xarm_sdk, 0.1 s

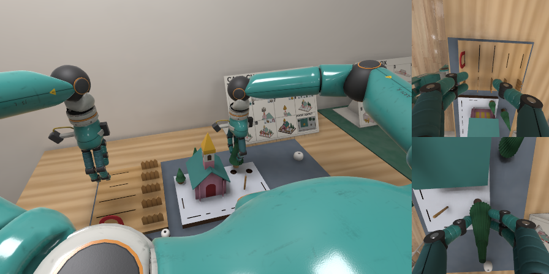R 498 -78 931, 0 -2 -100, 100 -1 0, 27, tips 0 -22 146, 12 22 146, -12 22 146. L 426 324 1022, 0 0 -100, 100 0 0, 43, tips 0 30 146, 12 -29 147, -12 -29 147. Base. Camera -69 156 1429, 80 -18 -58, -24 -97 -3
right.set_servo_cartesian([498.3, -77.5, 930.5, 179.9, 0.9, 89.6])
right.set_gripper_position(183)
right.move_thumb(0.0, -22.4, 145.5)
right.move_index(11.5, 21.8, 146.4)
right.move_middle(-11.5, 21.8, 146.4)
left.set_servo_cartesian([426.5, 323.9, 1022.5, -180.0, -0.1, 89.9])
left.set_gripper_position(288)
left.move_thumb(0.0, 30.4, 145.6)
left.move_index(11.5, -29.4, 146.9)
left.move_middle(-11.5, -29.4, 146.8)
base.move(0.0, 0.0, 0.0)

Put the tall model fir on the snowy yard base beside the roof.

right.set_servo_cartesian([491.3, -68.5, 921.5, 180.1, 0.7, 89.6])
right.set_gripper_position(82)
right.move_thumb(0.0, -14.7, 143.4)
right.move_index(11.5, 14.9, 144.4)
right.move_middle(-11.5, 16.1, 144.6)
left.set_servo_cartesian([426.6, 323.6, 1022.6, -180.0, -0.1, 89.9])
left.set_gripper_position(286)
left.move_thumb(0.0, 30.5, 145.5)
left.move_index(11.5, -29.5, 146.8)
left.move_middle(-11.5, -29.5, 146.7)
